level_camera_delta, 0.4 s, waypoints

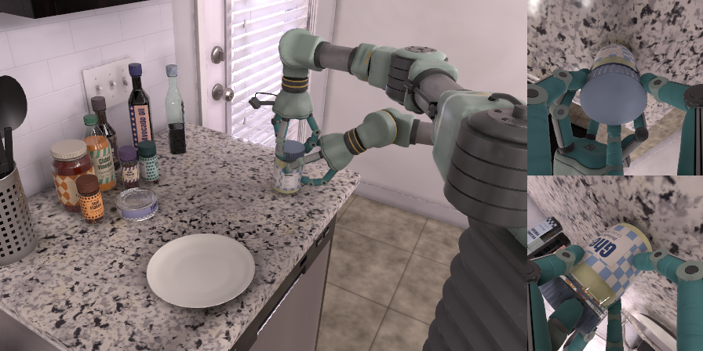R 104 530 935, -75 62 23, 4 40 -92, 65, tips 0 -45 146, 26 15 143, -40 22 146. L 80 473 944, -1 100 1, -56 -1 83, 64, tips 0 38 146, 35 -20 146, -35 -22 146. Camera 590, 2 51 86, 100 -3 0

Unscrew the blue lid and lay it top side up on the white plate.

R498504501500500502485t499529491i496497501m530472485 L500505498499398499485t500472490i465521484m536523484
